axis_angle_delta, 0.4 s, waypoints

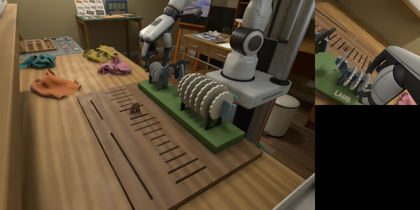R 520 -69 129, -1 0 -100, 100 1 -1, 36, tips 22 27 177, 22 104 178, 9 64 89, -14 61 79, -31 60 72. Camera 912 583 405, -45 -72 -52, -86 52 3

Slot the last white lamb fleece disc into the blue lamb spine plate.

position: -0.1 -0.1 -1.1; rotation: -0.22 -0.94 -0.26 0.1; gripper: 2.2; thumb: 0.0 0.1 0.0; index: 0.0 -0.1 0.0; middle: 0.0 0.0 0.0; ring: 0.0 0.0 -0.1; little: 0.1 0.0 0.0
